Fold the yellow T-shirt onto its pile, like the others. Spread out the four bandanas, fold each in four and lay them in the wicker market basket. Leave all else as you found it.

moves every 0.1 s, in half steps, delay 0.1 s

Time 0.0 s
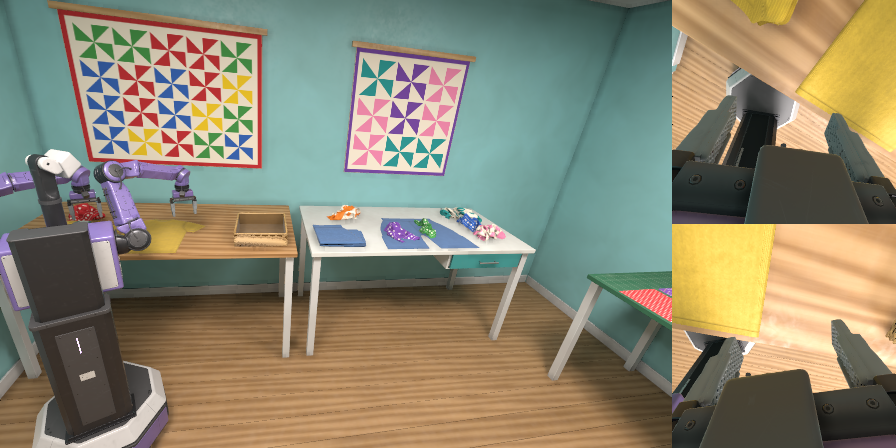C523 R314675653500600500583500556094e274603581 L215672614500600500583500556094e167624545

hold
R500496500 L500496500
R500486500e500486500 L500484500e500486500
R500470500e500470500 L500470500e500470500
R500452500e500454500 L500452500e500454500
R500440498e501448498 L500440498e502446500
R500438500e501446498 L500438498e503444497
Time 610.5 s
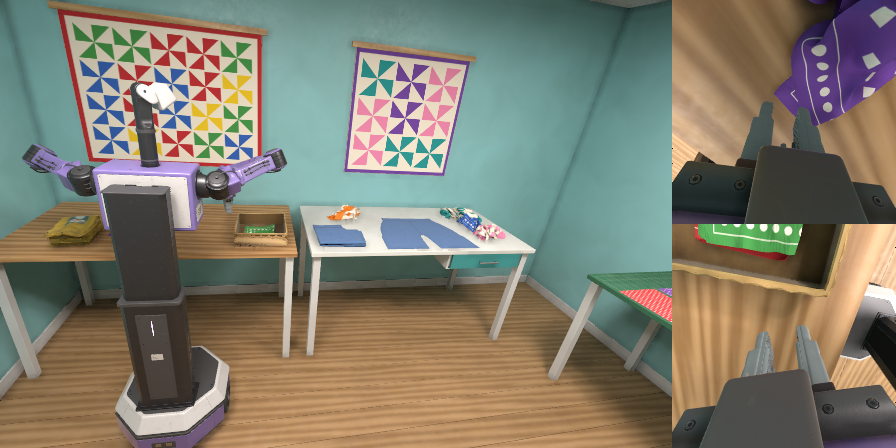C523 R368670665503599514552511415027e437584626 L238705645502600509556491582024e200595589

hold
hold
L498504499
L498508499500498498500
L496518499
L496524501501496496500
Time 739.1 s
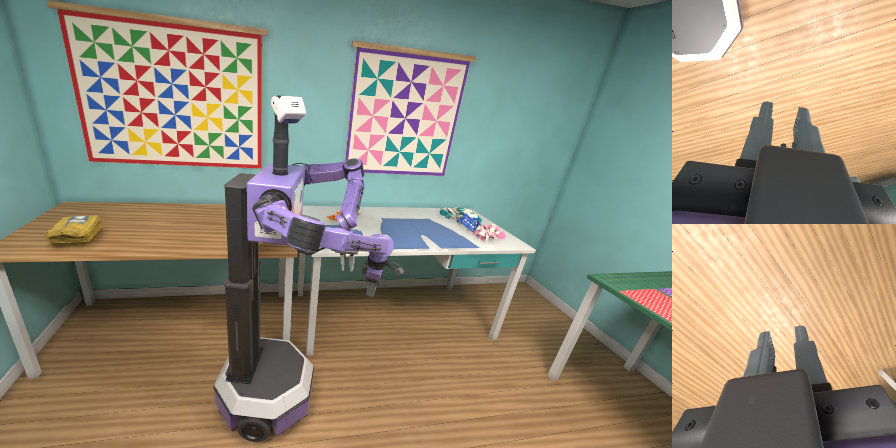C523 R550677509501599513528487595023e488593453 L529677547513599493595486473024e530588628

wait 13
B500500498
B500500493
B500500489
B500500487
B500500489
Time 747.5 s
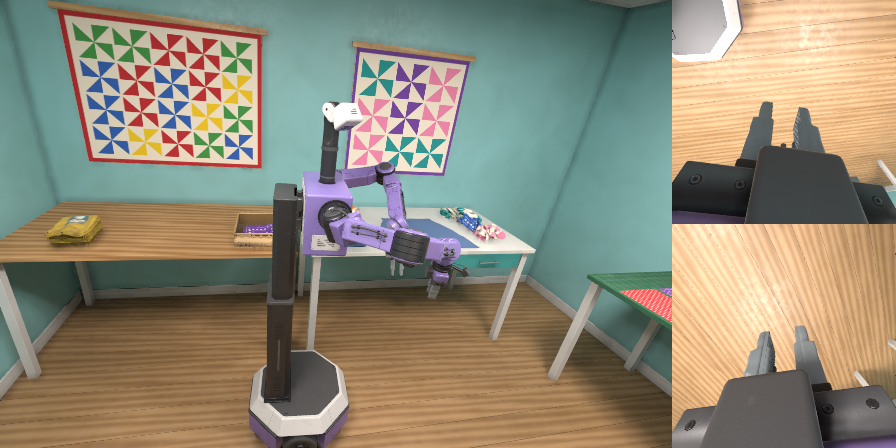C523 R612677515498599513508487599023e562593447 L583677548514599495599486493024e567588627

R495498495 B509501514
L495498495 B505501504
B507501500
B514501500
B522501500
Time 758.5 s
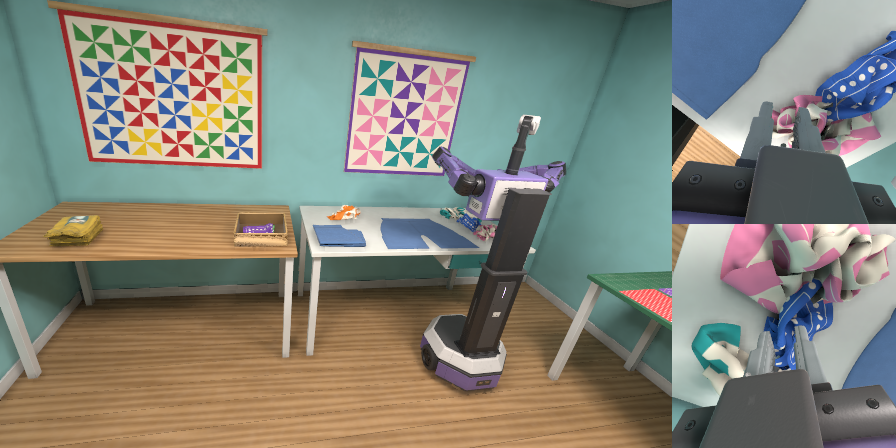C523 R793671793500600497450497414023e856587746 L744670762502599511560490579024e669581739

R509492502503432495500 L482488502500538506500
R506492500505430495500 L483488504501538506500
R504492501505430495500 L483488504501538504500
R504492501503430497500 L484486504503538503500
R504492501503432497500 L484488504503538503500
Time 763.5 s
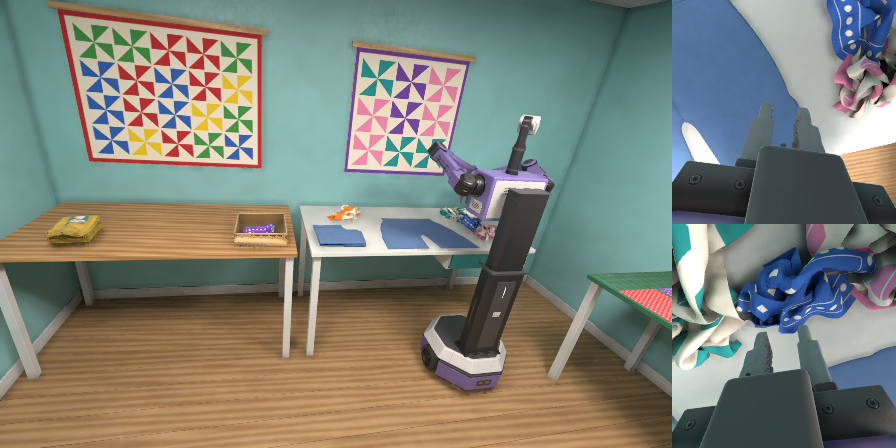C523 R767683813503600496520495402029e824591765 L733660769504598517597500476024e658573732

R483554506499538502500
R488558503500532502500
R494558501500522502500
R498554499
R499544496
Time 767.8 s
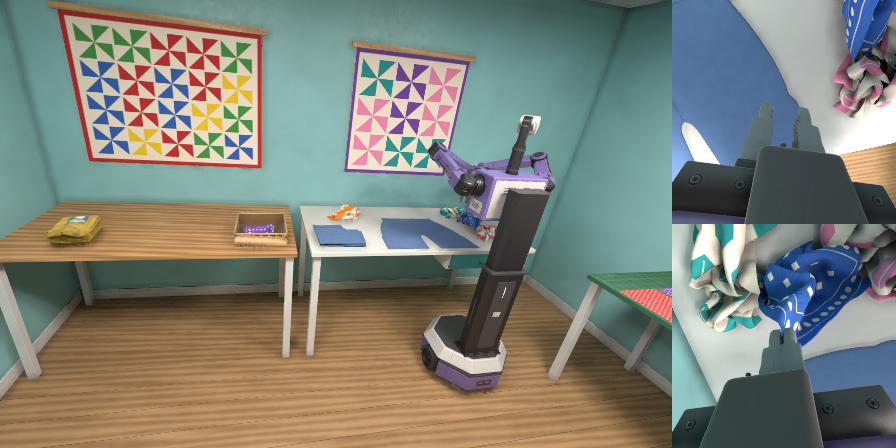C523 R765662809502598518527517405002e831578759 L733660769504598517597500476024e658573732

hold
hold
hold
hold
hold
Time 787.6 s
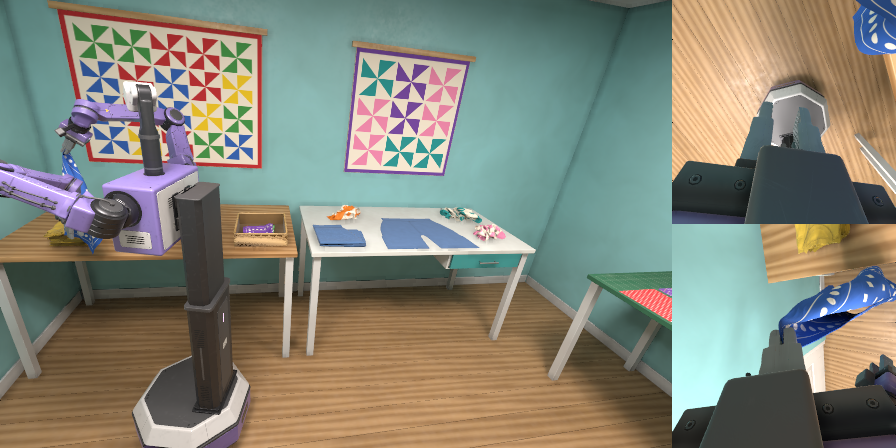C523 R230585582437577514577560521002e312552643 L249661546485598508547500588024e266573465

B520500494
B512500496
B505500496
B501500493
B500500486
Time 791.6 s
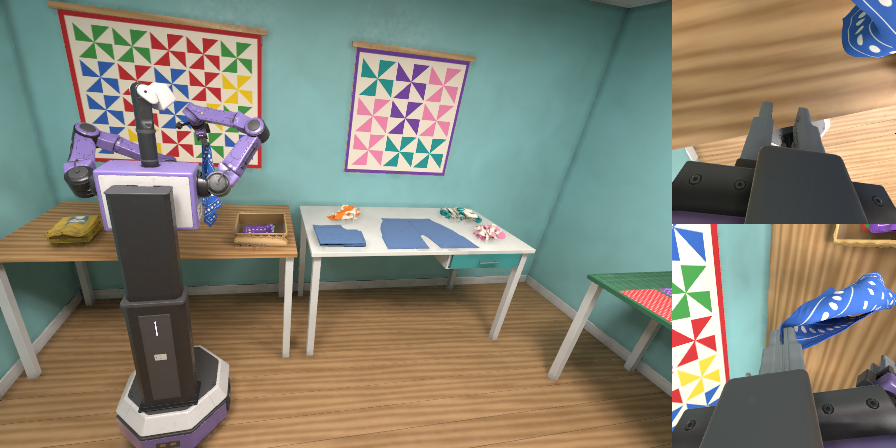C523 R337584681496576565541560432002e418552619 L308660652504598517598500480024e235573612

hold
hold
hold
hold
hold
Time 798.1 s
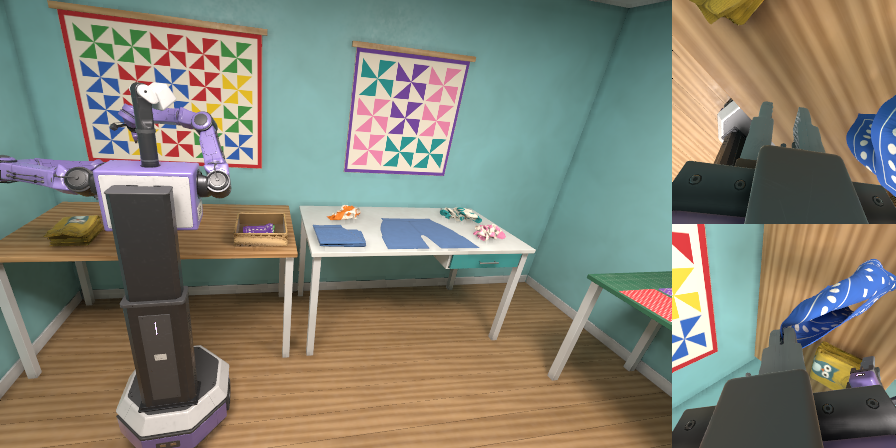C523 R266592664482577561547561436002e359552624 L230668631493599515557492582024e193598551

R529554515498504500500
R536562520
R544562526498504499500
R549562529498506499500
R552558528498506499500
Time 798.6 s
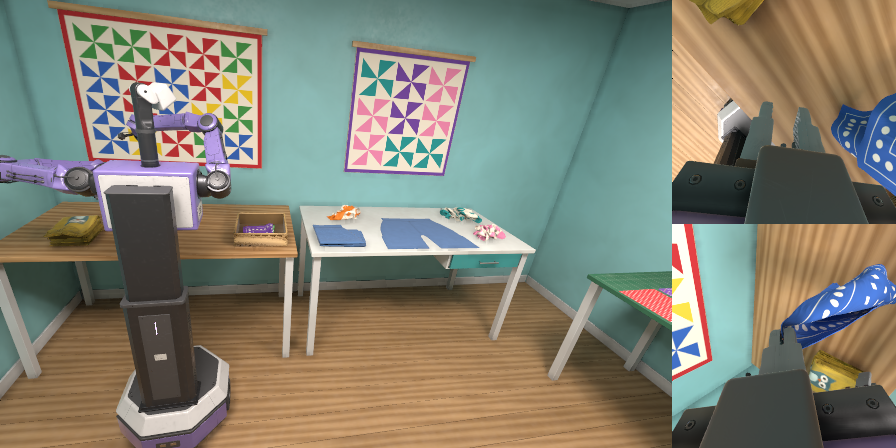C523 R273605668484578560546560435002e366554630 L230668631493599515557492582024e193598551

R553558530498506499500
R551560528498506499500
R549562529498504499500
R546564527496504499500
R546562527
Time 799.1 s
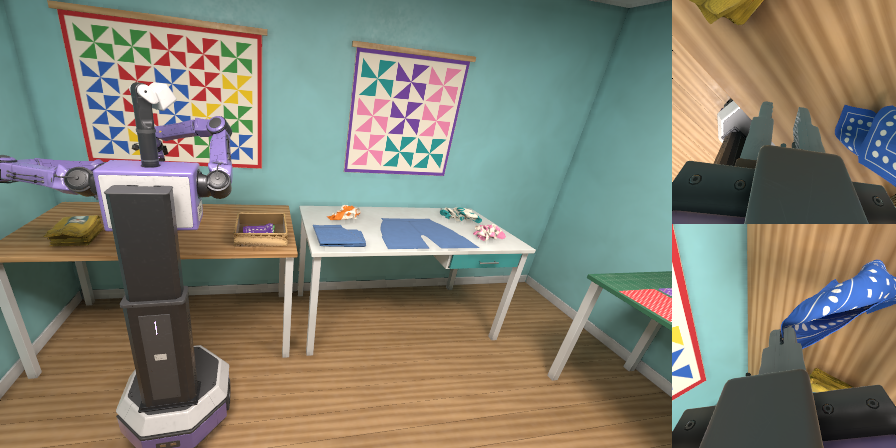C523 R283617674487579560544559432002e373557635 L230668631493599515557492582024e193598551

R544562526498504499500
R544564526498504499500
R544564526498504499500
R544566526498504499500
R546564527498504499500
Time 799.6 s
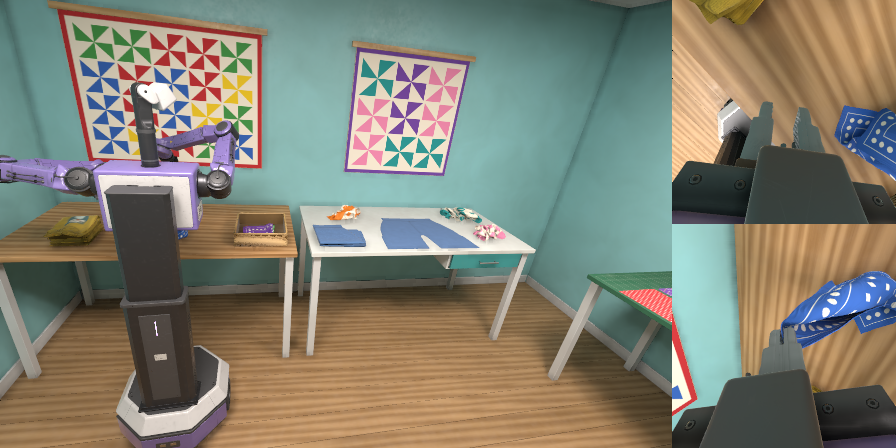C523 R293631680489580558543557430002e379561640 L230668631493599515557492582024e193598551

R546564527496504499500
R546562527
R546564526496502499500
R546562526
R548562527498500499500
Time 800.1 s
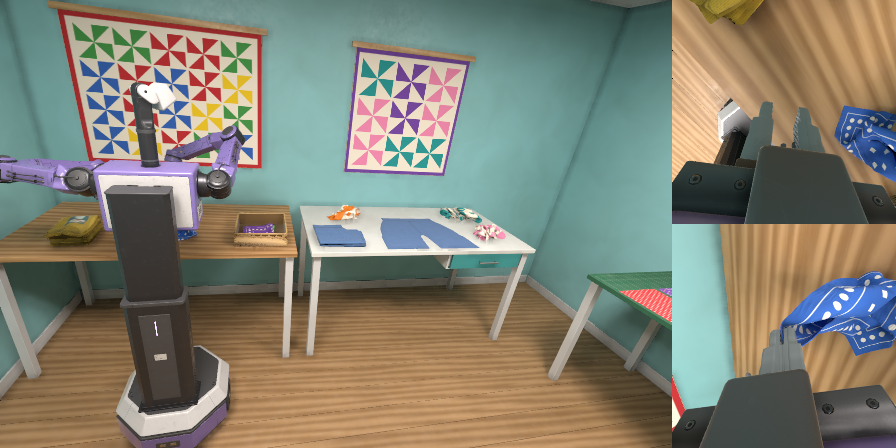C523 R303645686490582557542555428002e385567644 L230668631493599515557492582024e193598551

R546560527498498500500
R546560527496498501500
R548562527
R549562529496500499500
R549560529496498499500
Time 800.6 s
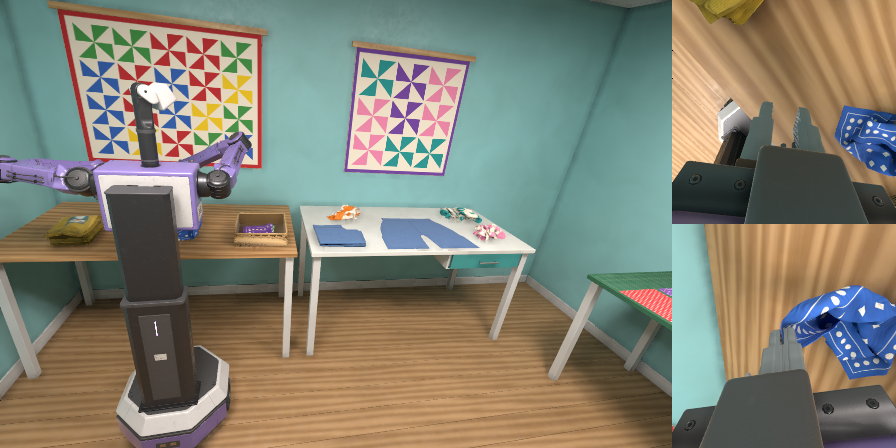C523 R313659692490583555542553427002e391574648 L230668631493599515557492582024e193598551

R549560529
R548560527496498501500
R548560527
R551558528496498501500
R551558528
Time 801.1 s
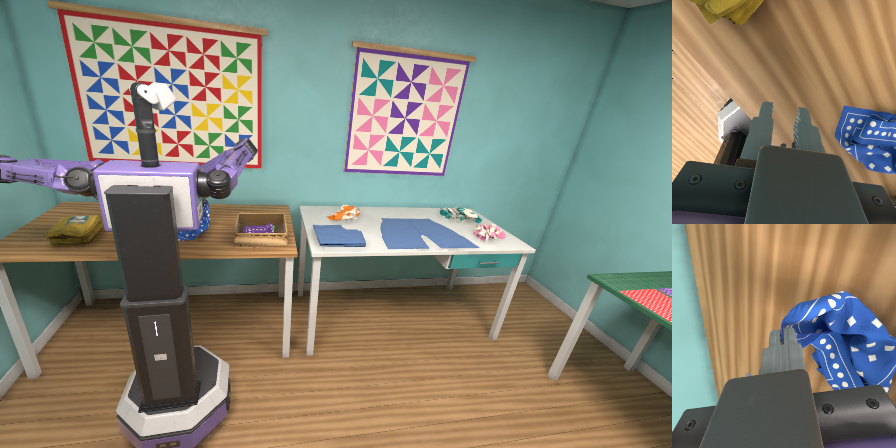C523 R324672698489585552543551426002e398581650 L230668631493599515557492582024e193598551

R551558528496498499500
R548556527496498499500
R546550526498494500500
R538542521500492500500
R531532517500492500500
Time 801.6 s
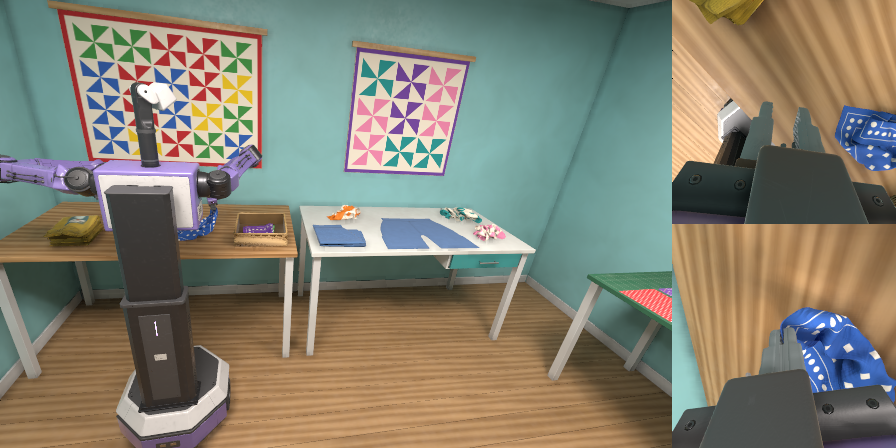C523 R335685705489586550545549426002e403588651 L230668631493599515557492582024e193598551

R521524511500494500500
R512512507
R505504503
hold
hold
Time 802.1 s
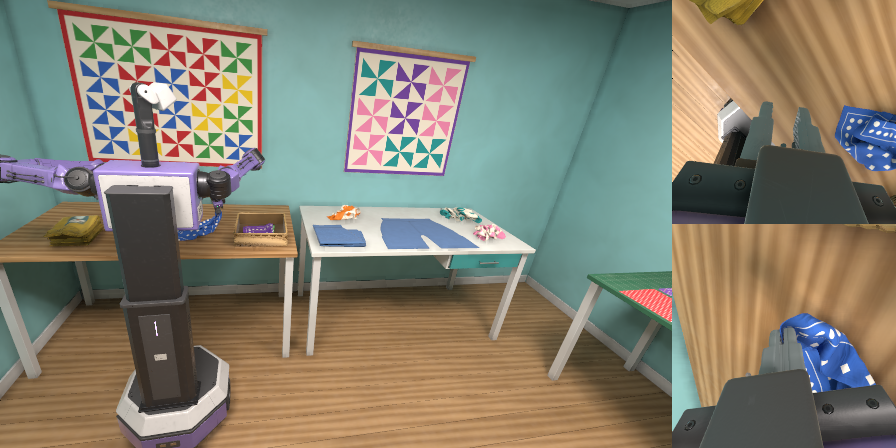C523 R339690707486586550548550428002e406591651 L230668631493599515557492582024e193598551

hold
L512504505500496500500
L524510513500492498500
L541518523498486499500
L553524532498480499500
L570532542498474499500
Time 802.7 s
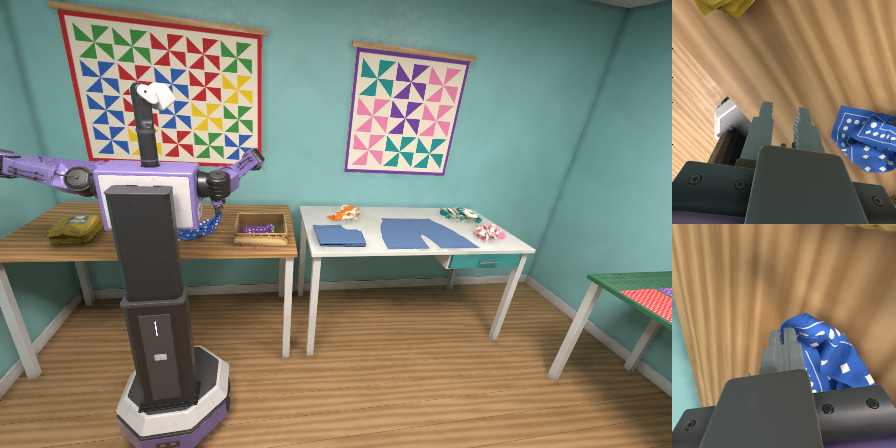C523 R339690707486586550548550428002e406591651 L234670634493599514552492585024e195589561

L585538549497470497500e534472627
L593544551497468495500e544488633
L596548552499466494500
L593550551499466494500
L593550551499466494500
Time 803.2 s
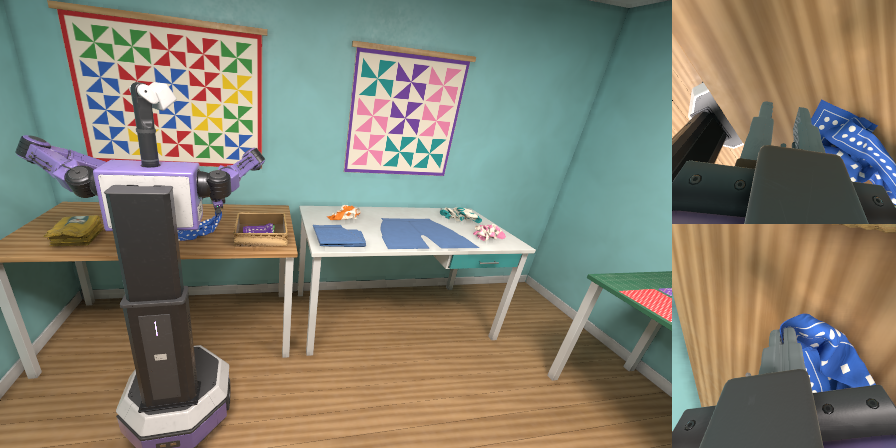C523 R339690707486586550548550428002e406591651 L253679644492599509531494595024e205586590

L593552549499466494500
L593554549499464494500
L591558549499464494500
L588560548499466494500
L579556542499470494500
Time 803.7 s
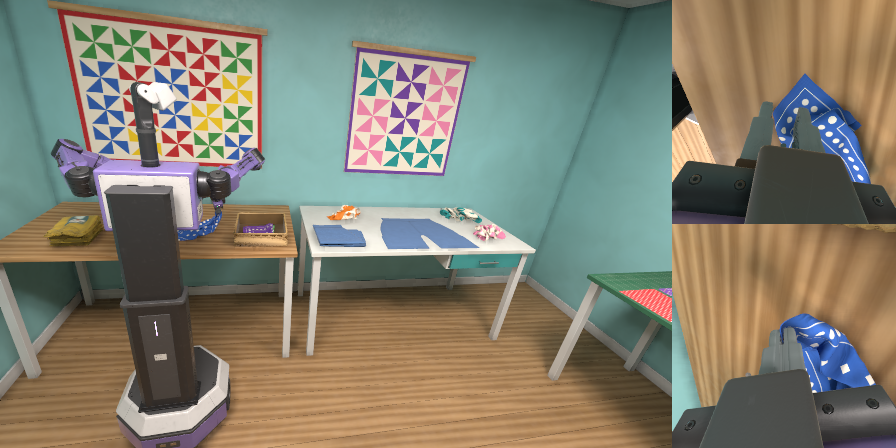C523 R339690707486586550548550428002e406591651 L273691655493600505505496600024e220595611

L567548535500474494500
L548536527501478496500
L534528520501484498500
L519516512
hold
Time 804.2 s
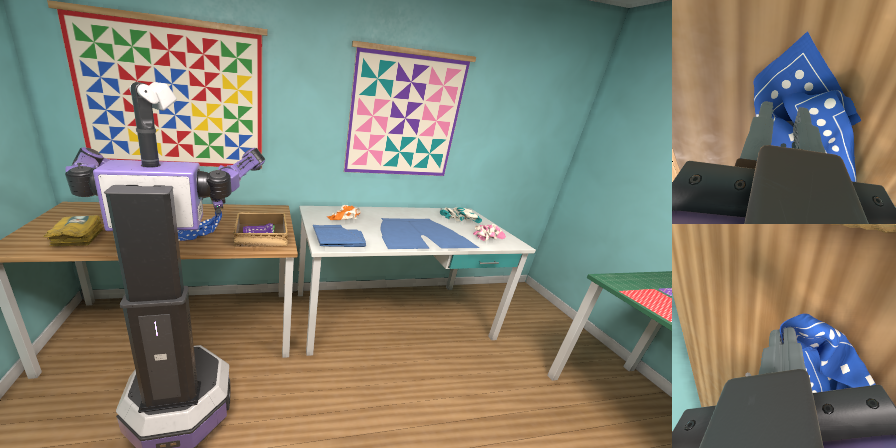C523 R339690707486586550548550428002e406591651 L285700661496600503488497599024e229602617

hold
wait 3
L498500500
L498498500
hold
hold
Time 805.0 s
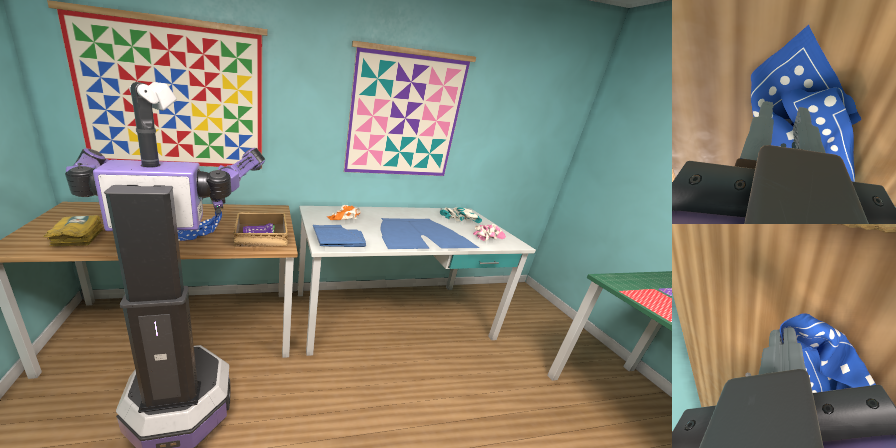C523 R339690707486586550548550428002e406591651 L286701662496600503487496599024e230602618

hold
L500504500
L502510500500500498503
L504516499501498498500
L503522497
L504526499501498498500
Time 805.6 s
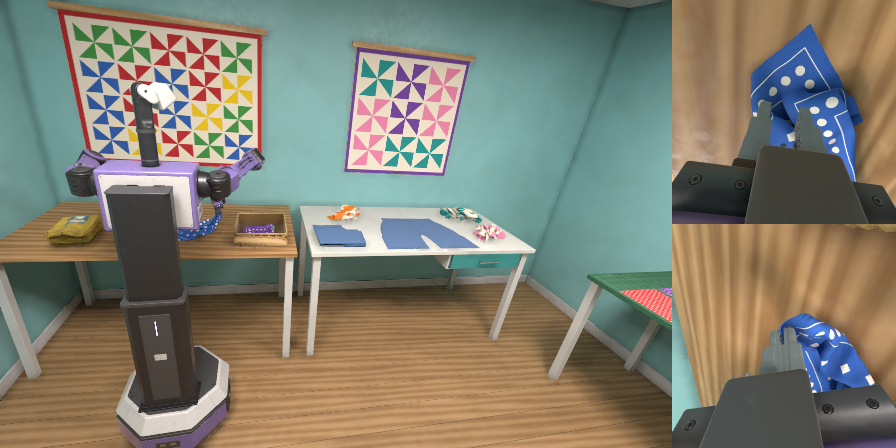C523 R339690707486586550548550428002e406591651 L286702662497600503486496599027e230603618

L506532499501498498500
L506534499501498498500
L506536500503498497503
L503536503
L503536503501500498500
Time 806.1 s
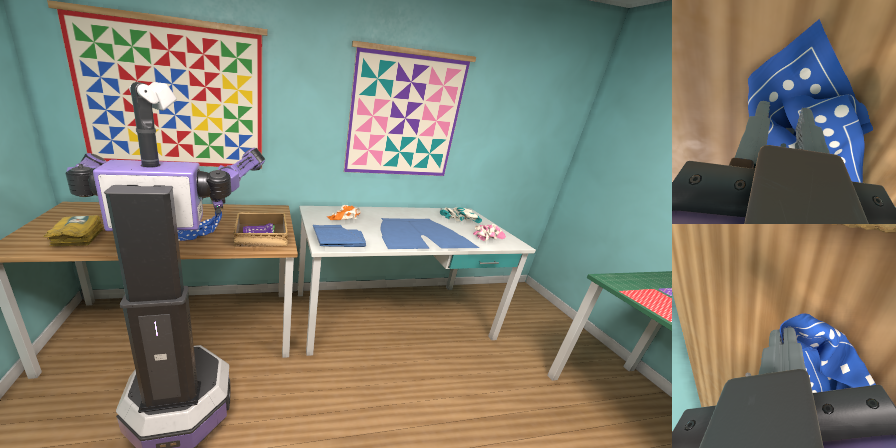C523 R339690707486586550548550428002e406591651 L287710662498600505484495599030e231608619

L501530504
L500526506
L498518507
L498514507
hold
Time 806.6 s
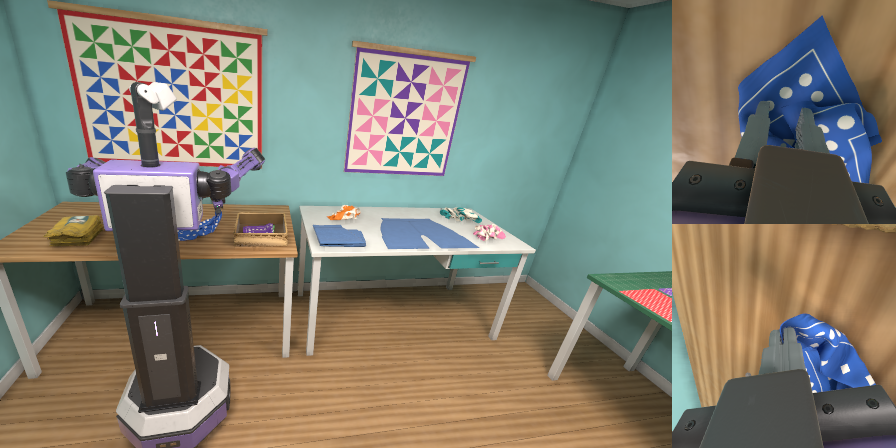C523 R339690707486586550548550428002e406591651 L287716663499600505485495599030e233613619

L500504502
hold
hold
hold
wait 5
L500500502500500500490
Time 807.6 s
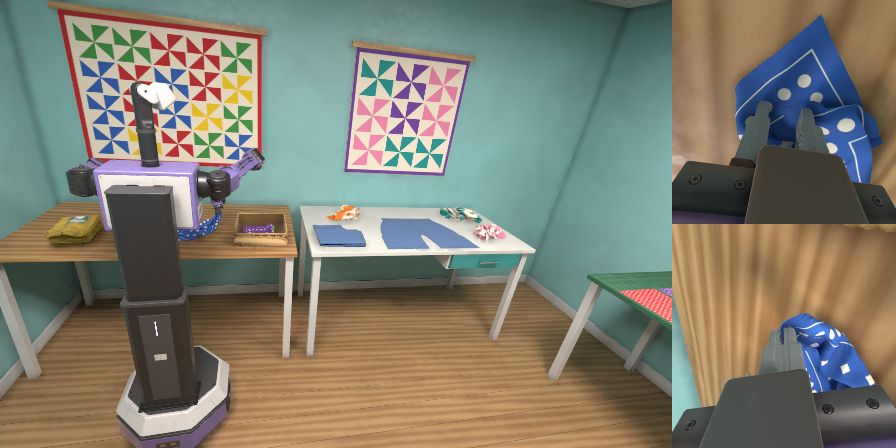C523 R339690707486586550548550428002e406591651 L287717663499600505485495599030e233613619

L501500504500500500490
hold
L500498502500500500504
hold
hold
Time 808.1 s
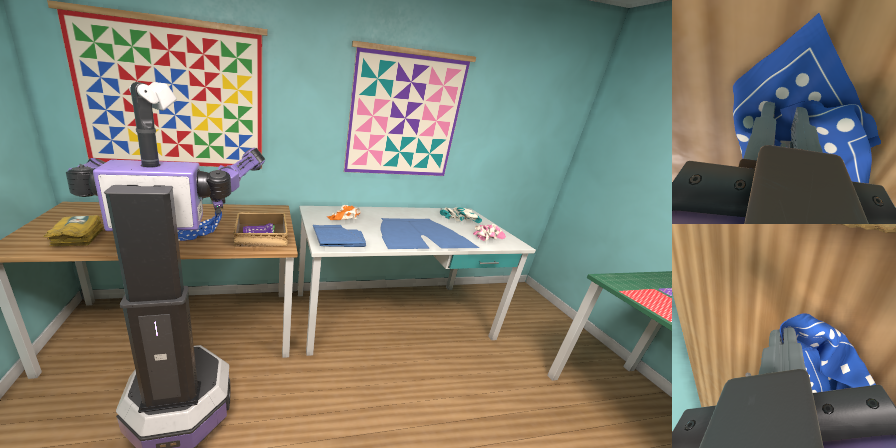C523 R339690707486586550548550428002e406591651 L288716664499600505485495599024e233613619

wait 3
L500502500
L500504500
L500506500
L500508500
L500508500
L498508500
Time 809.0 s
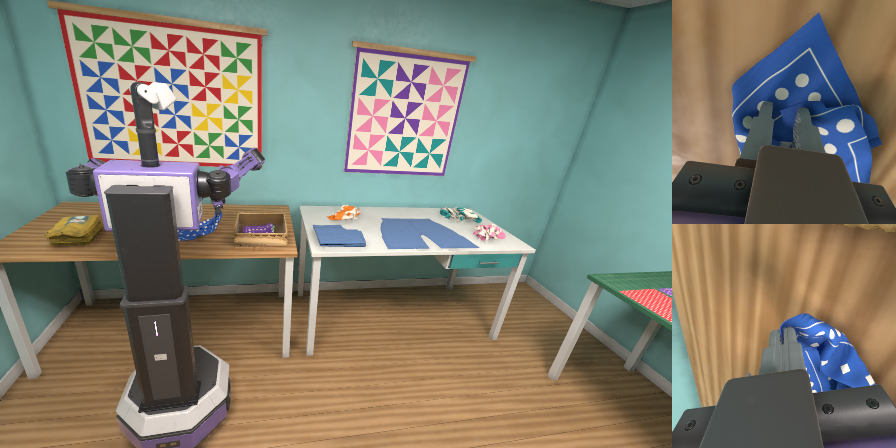C523 R339690707486586550548550428002e406591651 L288717664499600505485495599024e233614620

hold
hold
L498506500502498500493
L499506502
L497506505502500501500
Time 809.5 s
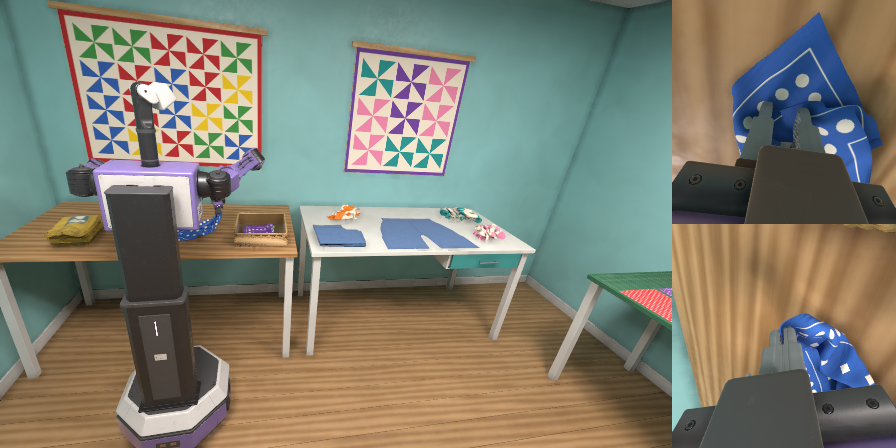C523 R339690707486586550548550428002e406591651 L288717664500600505484495599017e233614619

L498506507502500501497
L498506509502500501493
L498506509500500500500
L498506509496500499495
L496506509489500499495
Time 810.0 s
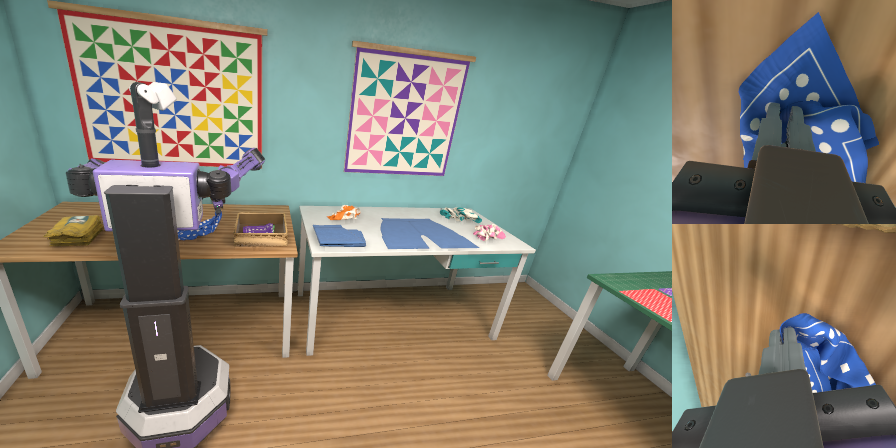C523 R339690707486586550548550428002e406591651 L287717665500600506484494599010e233614619

L496504509489500499500
L498506507
hold
hold
hold
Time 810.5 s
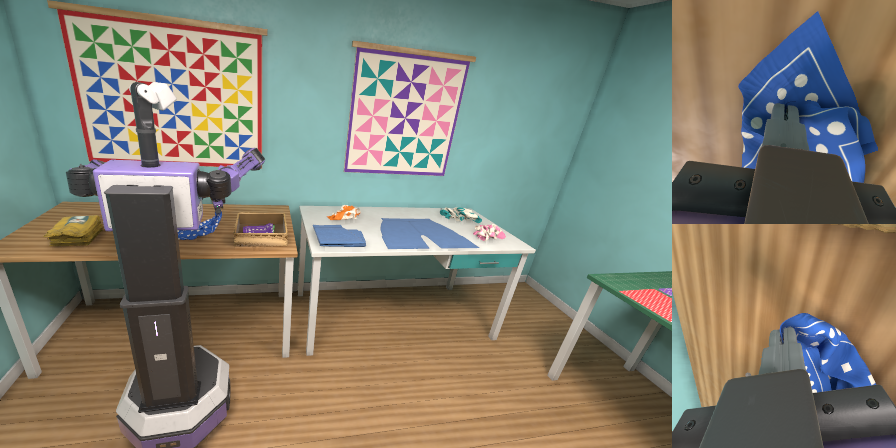C523 R339690707486586550548550428002e406591651 L287717666501600501484500599002e235615620

hold
L498498500
L498492499500502502500
L496482499502504501500
L495472497504508501500
L493460496506508500500
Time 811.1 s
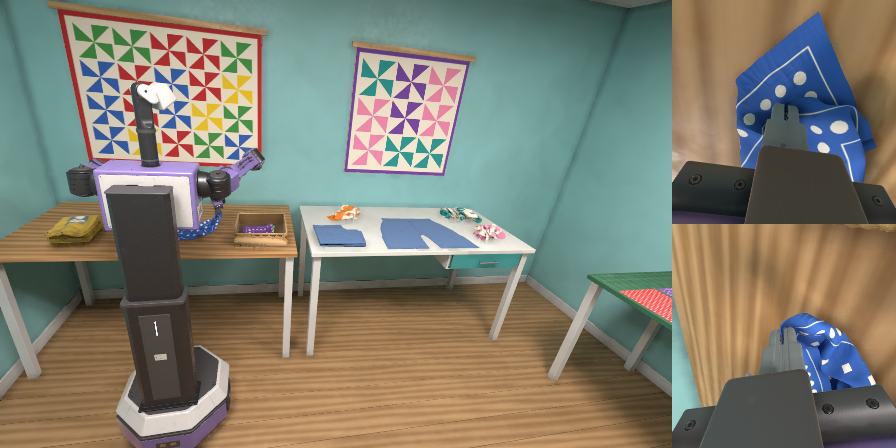C523 R339690707486586550548550428002e406591651 L287716666500600501486499599002e234614620

L492454494509510502500
L492454494509510502500
L493460496506508500500
L495470497504508501500
L495478497
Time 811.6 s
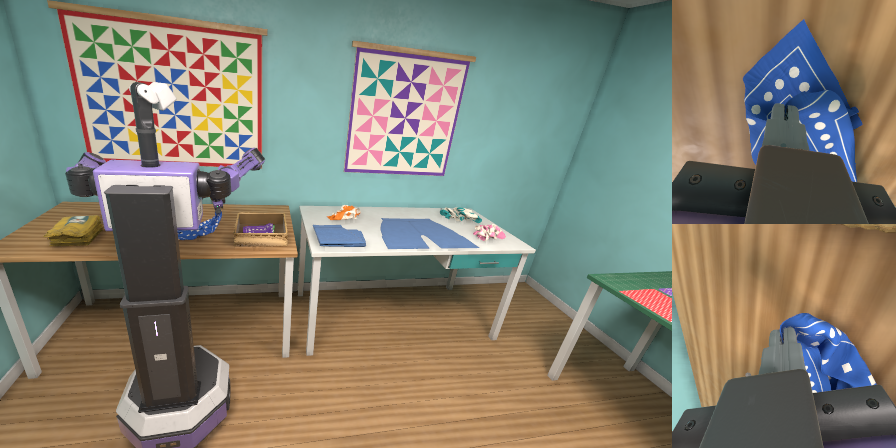C523 R339690707486586550548550428002e406591651 L285706665500600507493493600002e229606618

hold
L500494498
L500498500500500500500
hold
L500500500
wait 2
R498494500498498500500 L496492501502502500500
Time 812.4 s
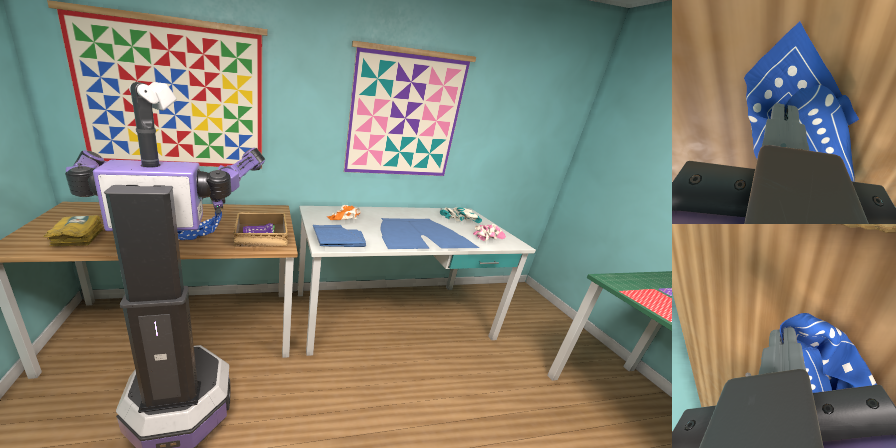C523 R339690707486586550548550428002e406591651 L285704665499600508495492600002e228604617

R498488499 L491482504504506499500
R496480499496494501500 L484466510506508500500
R493472498496492501500 L477454514508510500500
R490462502496490501500 L471440518510514499500
R488456503495490503500 L466432521510518499500
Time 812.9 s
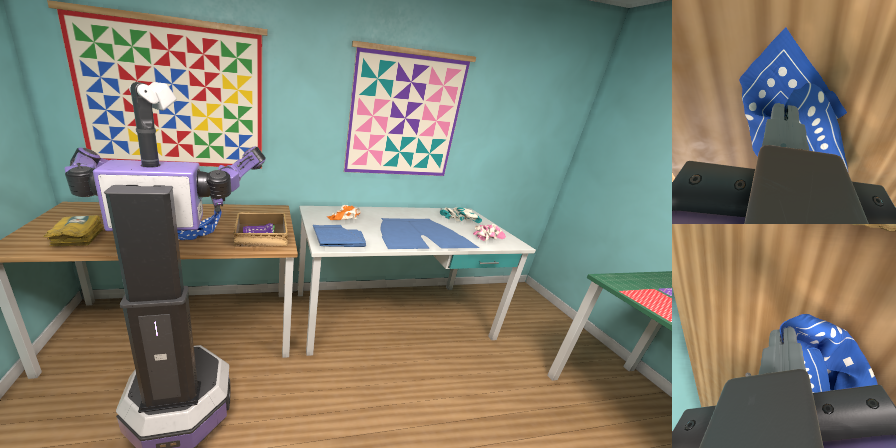C523 R338686707484586547551549429002e407589650 L282698667500599512500488599002e226601616

R486450503495488503500 L465426523512520499500
R486448503495488503500 L463424526512518499500
R487446505495486503500 L464424528512518499500
R487444505494488501500 L464424528512518499500
R487442505494488501500 L464424530510518499500
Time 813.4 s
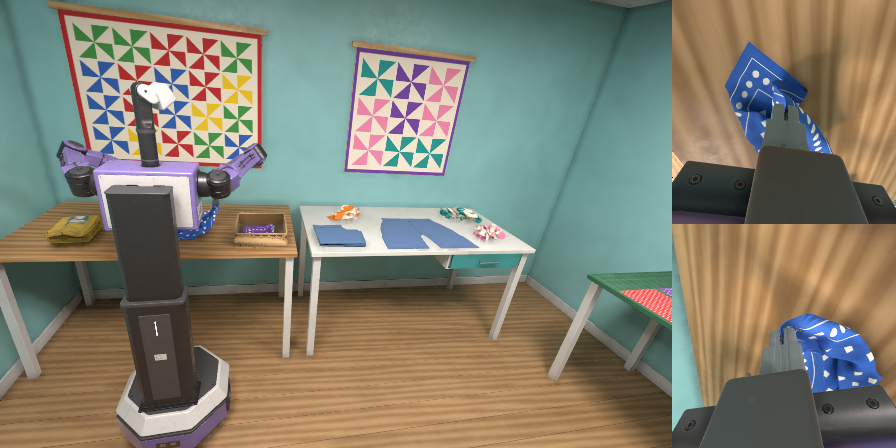C523 R335675708477588542556547432002e410584648 L274682672503598521514479597002e218593608

R485440506494488501500 L464424530510518498500
R485440506494486501500 L465424532508518498500
R484436508494486501500 L465424532508518498500
R484434510494488500500 L467424533508516498500
R483434513494488501500 L467424533508516498500
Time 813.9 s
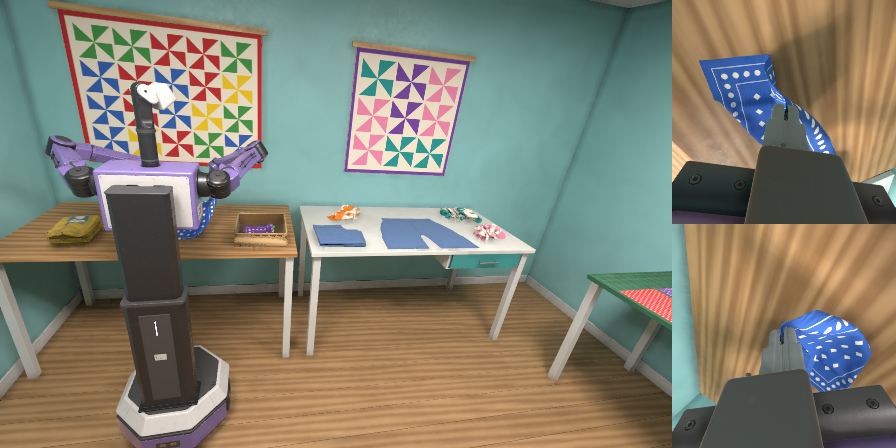C523 R332662710473589536562545436002e411581646 L266665679508596527527472592002e213587601

R483434513494488500500 L465426534508516498500
R483432515496488501500 L466428536507516496500
R483432515496488501500 L466428537507516496500
R486434516496486501500 L467428539508516498500
R486434518496486501500 L468430543508516498500
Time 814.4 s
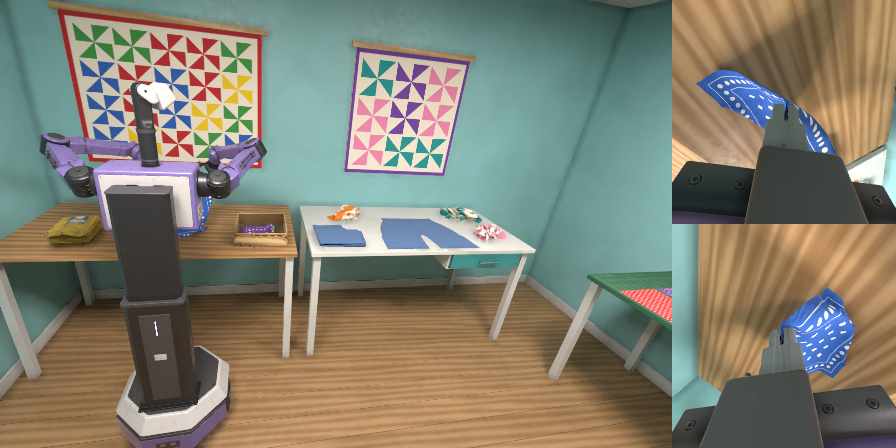C523 R328647713469590530567543440002e410578645 L259649687514594531537466586002e211584597

R486436520496488499500 L468432545508516498500
R487440524496490499500 L469434549506514499500
R486442526498490499500 L468436552506514499500
R487446530500490498500 L467440556504512499500
R488448532500492498500 L469442557503512497500
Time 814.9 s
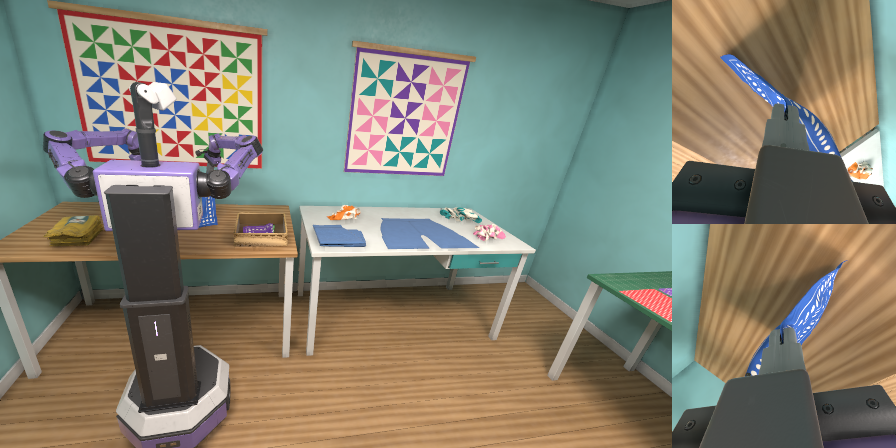C523 R326633718467591525572541445002e405576646 L251634697519592534546461580002e213581599

R491454531500494498500 L474450552504510499500
R492462527500494500500 L478458545502508500500
R495470520 L482470535502506500500
R496478516500496500500 L488476526502504500500
R498486509 L493486514
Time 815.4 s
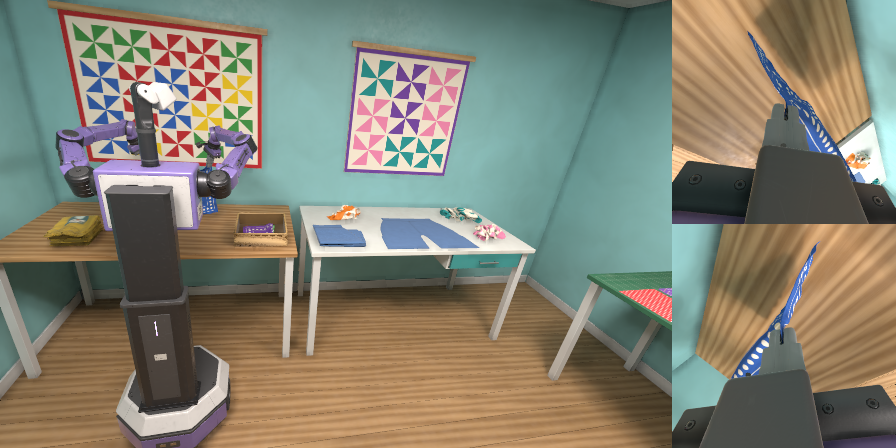C523 R324624724466591523575541448002e398575648 L246624708523591533551460576002e220581606

L498494507
hold
hold
hold
hold
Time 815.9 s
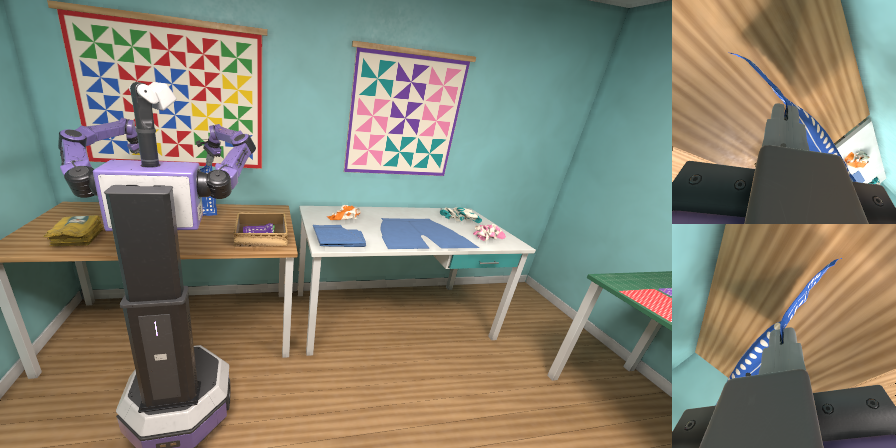C523 R323623724466591522575540448002e396575648 L246623709523591534551459575002e222581607

hold
hold
hold
hold
hold
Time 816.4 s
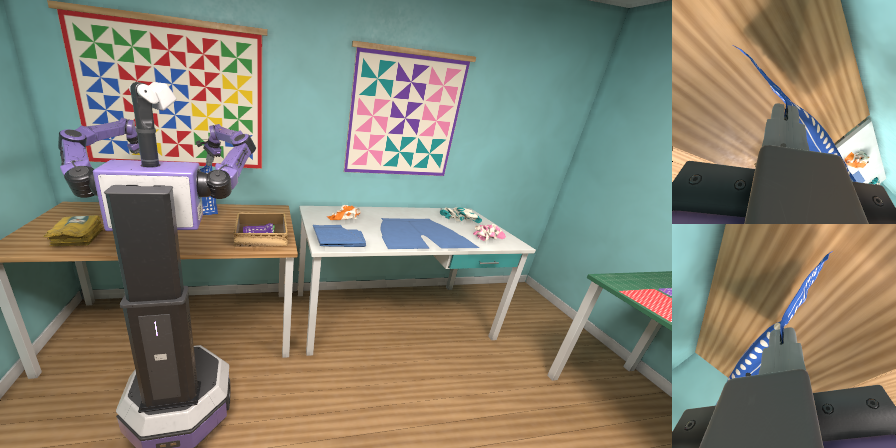C523 R323623724466591522575540448002e396575648 L246623709523591534551459575002e222581607

hold
hold
hold
hold
hold
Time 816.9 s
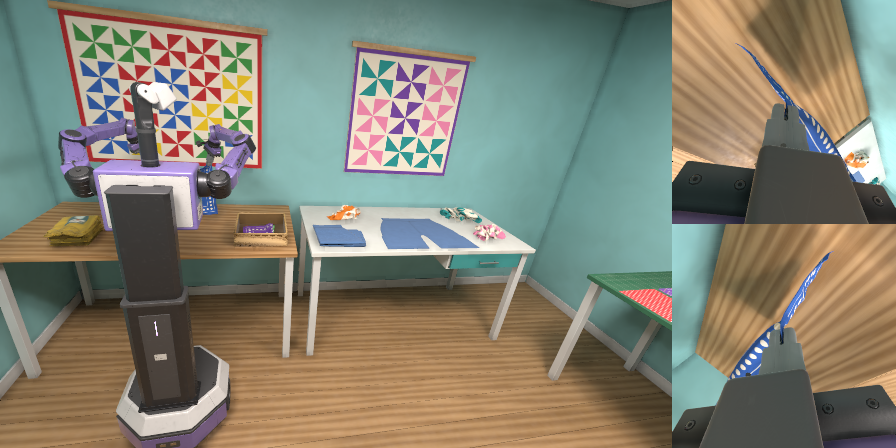C523 R323623724466591522575540448002e396575648 L246623709523591534551459575002e222581607

hold
hold
hold
hold
hold
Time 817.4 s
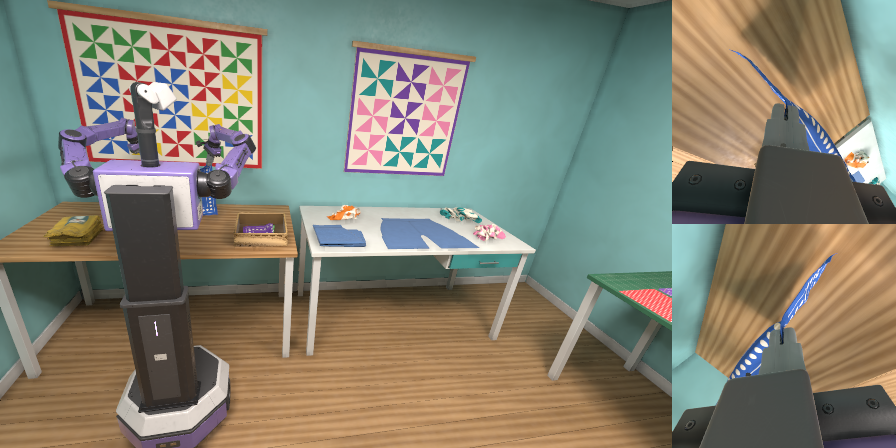C523 R323623724466591522575540448002e396575648 L246623709523591534551459575002e222581607

hold
hold
hold
hold
hold
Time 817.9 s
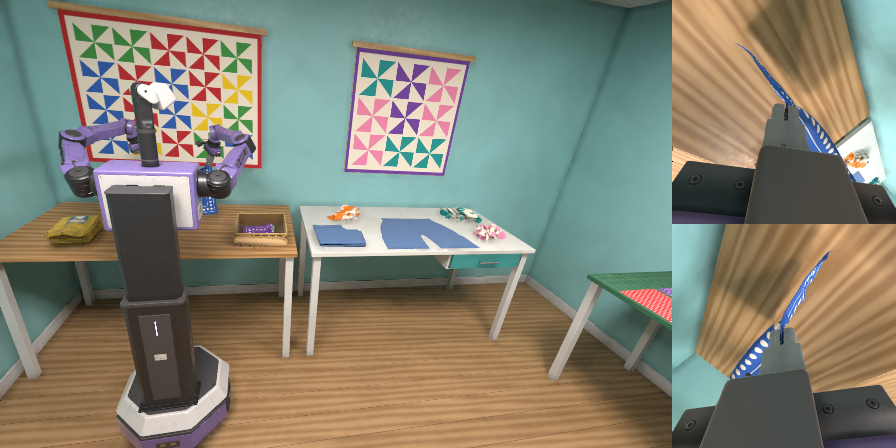C523 R323623724466591522575540448002e396575648 L246623709523591534551459575002e222581607

hold
hold
hold
hold
hold
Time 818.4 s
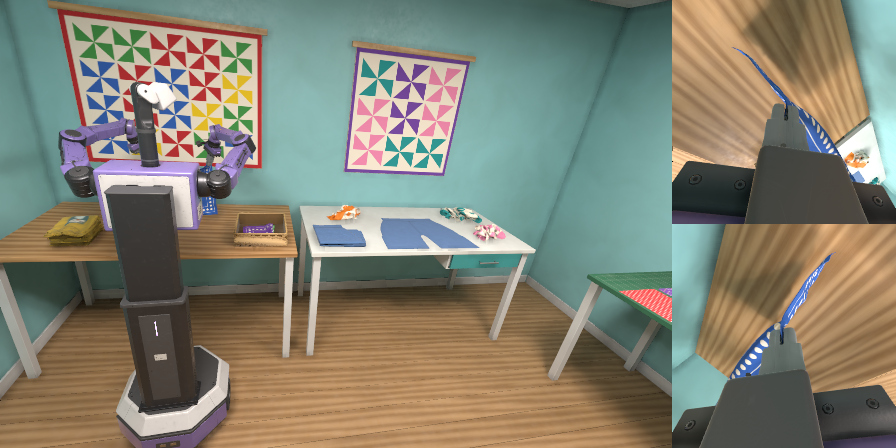C523 R323623724466591522575540448002e396575648 L246623709523591534551459575002e222581607

hold
hold
R500502502 L499500502
R501504506 L497502505
R501506510502500500500 L494504510
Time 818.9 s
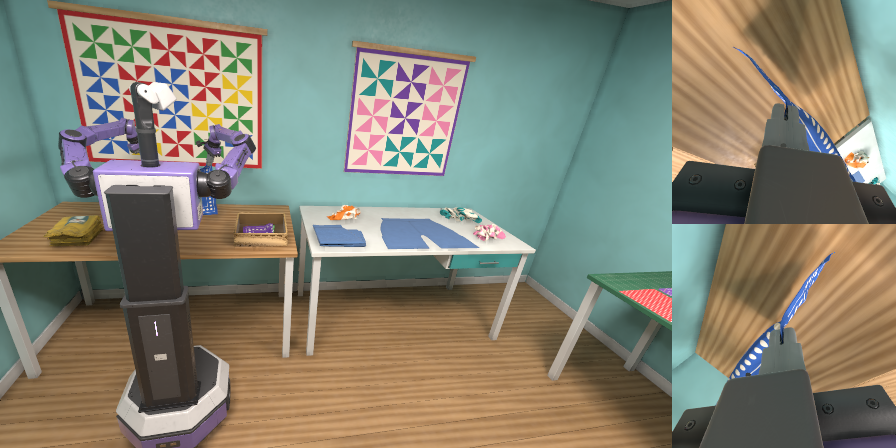C523 R323623725466591522575540448002e396575648 L245623709523591534551459575002e222581608

R499506513 L495508514
R500508515 L494508516
R500508516502500501500 L494508516502500500500
R502508516 L491506515
R502508516 L493508514
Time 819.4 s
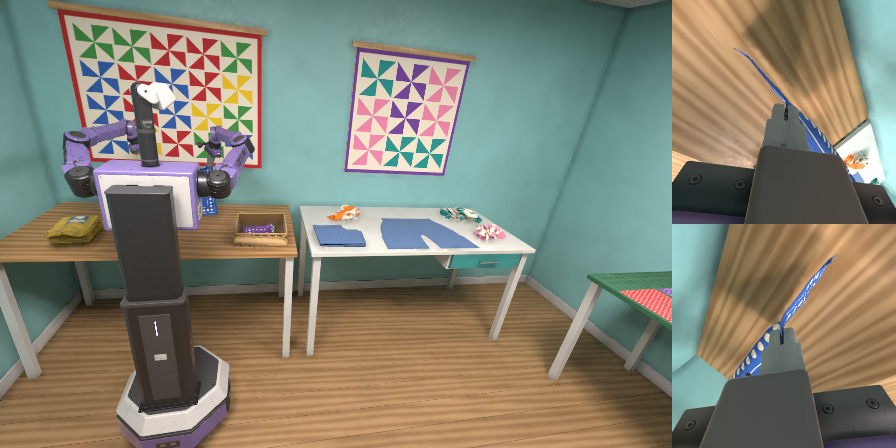C523 R323625728466591524575541449002e394577649 L244625712523591534551459575002e224582610

R501506512 L495506512
R500506508 L496506509
R500502506 L498502507
R500500502
hold
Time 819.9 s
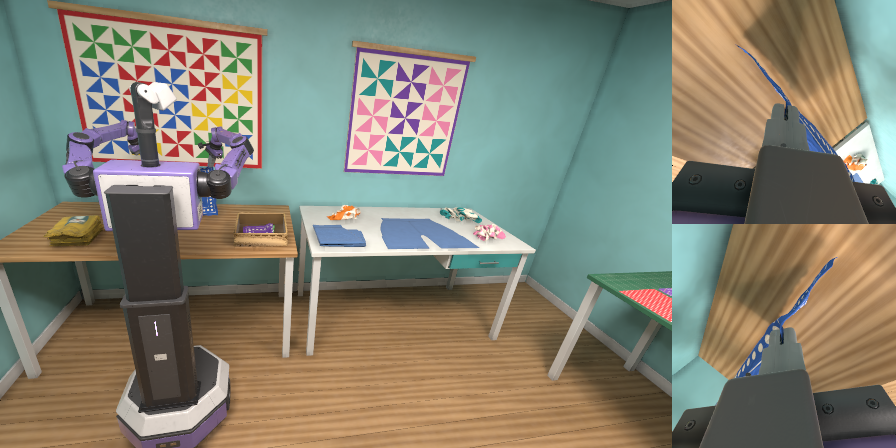C523 R323626730466591524575542449002e393578650 L243626715523591535551458575002e226584612

hold
hold
hold
hold
hold
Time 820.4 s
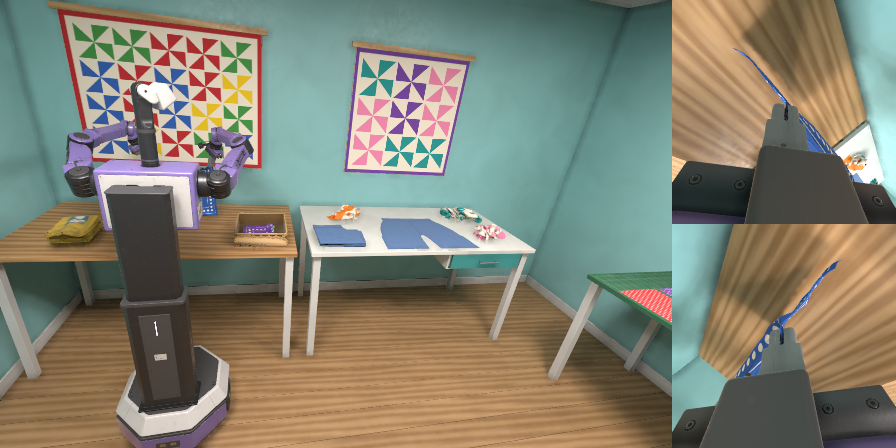C523 R324626730466591524575542449002e393578650 L243626715523591535551458575002e226584612

hold
R500506498 L500506498
R501514498 L499514496500500498500
R501524496500498500500 L500524494
R502530491 L501530489
